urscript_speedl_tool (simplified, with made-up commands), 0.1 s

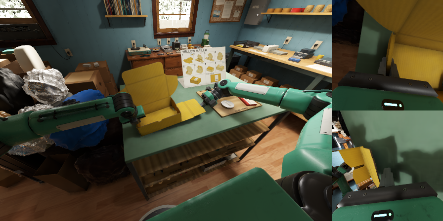R 194 458 525, -73 64 -24, 61 77 20, 0. L -157 445 418, 1 90 44, 94 -16 31, 9. Base. Head -20 41. Camera 488, 0 66 75, 100 0 0

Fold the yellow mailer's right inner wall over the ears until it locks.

right: speedl(in_tool([-0.001, -0.124, -0.045, 0.00, 0.00, 0.00]), a=5)
right: rq_move(251)
left: speedl(in_tool([-0.001, 0.008, 0.001, 0.26, 0.00, 0.12]), a=5)
left: rq_move(238)
set_base([0.000, 0.000, 0.00])
set_head([0.00, 0.00])
